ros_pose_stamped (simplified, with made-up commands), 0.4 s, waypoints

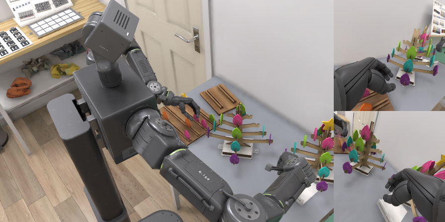R 448 -322 142, -10 27 -96, 78 62 10, 14, tips 10 28 104, 18 54 105, 4 54 105, -10 61 102, -23 63 92. L 352 76 129, 5 -72 -70, -99 2 -10, 14, tips 10 -28 104, 17 -55 105, 3 -55 106, -11 -61 102, -23 -63 92. Base. Camera -123 -820 1139, 27 68 -69, 87 -48 -13
right_pose: {position: {x: 0.4478, y: -0.3219, z: 0.1423}, orientation: {x: -0.424, y: -0.894, z: -0.104, w: 0.103}}
right_gripper: {position: 0.0141}
right_thumb: {thumb_x: 0.0104, thumb_y: 0.0276, thumb_z: 0.1039}
right_index: {index_x: 0.0179, index_y: 0.0543, index_z: 0.1053}
right_middle: {middle_x: 0.0036, middle_y: 0.0544, middle_z: 0.1052}
right_ring: {ring_x: -0.0105, ring_y: 0.0612, ring_z: 0.1024}
right_little: {little_x: -0.0232, little_y: 0.0633, little_z: 0.0921}
left_pose: {position: {x: 0.3524, y: 0.0764, z: 0.1286}, orientation: {x: 0.629, y: -0.672, z: 0.304, w: 0.245}}
left_gripper: {position: 0.0141}
left_thumb: {thumb_x: 0.0102, thumb_y: -0.0280, thumb_z: 0.1044}
left_index: {index_x: 0.0173, index_y: -0.0547, index_z: 0.1050}
left_middle: {middle_x: 0.0030, middle_y: -0.0546, middle_z: 0.1055}
left_ring: {ring_x: -0.0105, ring_y: -0.0614, ring_z: 0.1024}
left_little: {little_x: -0.0231, little_y: -0.0634, little_z: 0.0920}
base: {forward: 0.0000, left: 0.0000, turn_left: 0.000}

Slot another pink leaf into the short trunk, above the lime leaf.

right_pose: {position: {x: 0.4478, y: -0.3222, z: 0.1422}, orientation: {x: -0.424, y: -0.894, z: -0.103, w: 0.103}}
right_gripper: {position: 0.0140}
right_thumb: {thumb_x: 0.0101, thumb_y: 0.0272, thumb_z: 0.1039}
right_middle: {middle_x: 0.0036, middle_y: 0.0548, middle_z: 0.1053}
right_little: {little_x: -0.0232, little_y: 0.0634, little_z: 0.0921}
left_pose: {position: {x: 0.2974, y: 0.1368, z: 0.1048}, orientation: {x: 0.718, y: -0.584, z: 0.322, w: 0.200}}
left_gripper: {position: 0.0140}
left_thumb: {thumb_x: 0.0099, thumb_y: -0.0277, thumb_z: 0.1042}
left_ring: {ring_x: -0.0104, ring_y: -0.0619, ring_z: 0.1023}
left_little: {little_x: -0.0231, little_y: -0.0635, little_z: 0.0920}
base: {forward: 0.0001, left: -0.0002, turn_left: 0.000}
